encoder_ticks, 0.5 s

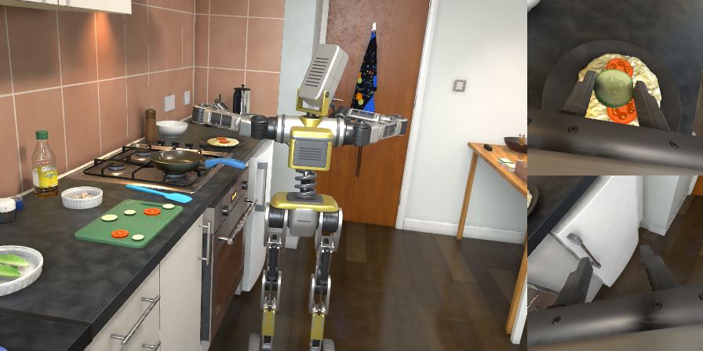R joints 93 49 -87 115 -124 50 48, 540 -86 151, 70 44 -56, 53 -85 0, 60. L joints 104 72 -107 88 -122 39 45, 612 474 122, 82 16 -55, 19 -98 0, 48. Torso joints 486. Base. Camera -1959 130 618, 96 3 -29, 5 -100 6
3107,2605,1059,3358,640,2615,2590,60,3229,2865,833,3050,663,2491,2562,48,486,0,0,2048

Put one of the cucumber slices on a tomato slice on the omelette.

3107,2605,1059,3359,640,2615,2591,60,3112,2657,809,2753,677,2351,2598,48,485,0,0,2048
